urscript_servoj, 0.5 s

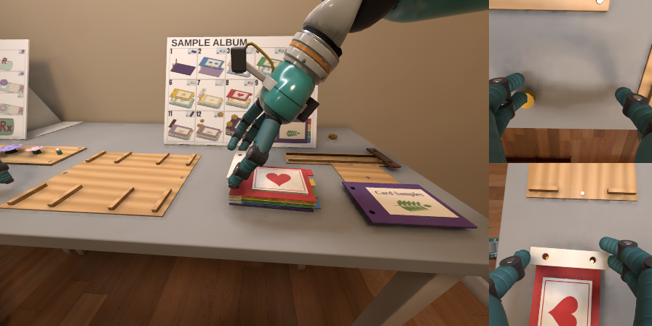R joints 83 54 -74 111 -92 51 -105, 436 -7 63, 8 54 -84, 100 -6 6, 81, tips 0 -54 146, 12 39 146, -12 49 146. L joints 59 83 -54 90 90 -82 102, 458 454 32, -1 1 -100, -15 -99 0, 100, tips 0 59 145, 12 -58 147, -12 -57 147. Torso joints 473. Base. Head -3 30. Camera 198 -5 189, 87 -4 -50, -5 -100 0
servoj([1.4462, 0.9477, -1.2871, 1.9445, -1.6021, 0.8928, -1.8340]) # right
rq_move(92) # right
set_thumb([0.000, -0.054, 0.146]) # right
set_index([0.012, 0.039, 0.146]) # right
set_middle([-0.012, 0.049, 0.146]) # right
servoj([1.0303, 1.4515, -0.9356, 1.5739, 1.5717, -1.4333, 1.7852]) # left
rq_move(53) # left
set_thumb([0.000, 0.059, 0.145]) # left
set_index([0.012, -0.058, 0.147]) # left
set_middle([-0.012, -0.057, 0.147]) # left
set_torso([0.473])
set_base([0.000, 0.000, 0.0000])
set_head([-0.0518, 0.5224])

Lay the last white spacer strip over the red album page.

servoj([1.4414, 0.9526, -1.2891, 1.9499, -1.6120, 0.8883, -1.8231]) # right
rq_move(122) # right
set_thumb([0.000, -0.049, 0.146]) # right
set_index([0.012, 0.040, 0.146]) # right
set_middle([-0.012, 0.041, 0.146]) # right
servoj([1.0231, 1.4650, -0.9308, 1.5628, 1.5800, -1.4317, 1.7587]) # left
rq_move(95) # left
set_thumb([0.000, 0.047, 0.145]) # left
set_index([0.012, -0.046, 0.147]) # left
set_middle([-0.012, -0.046, 0.147]) # left
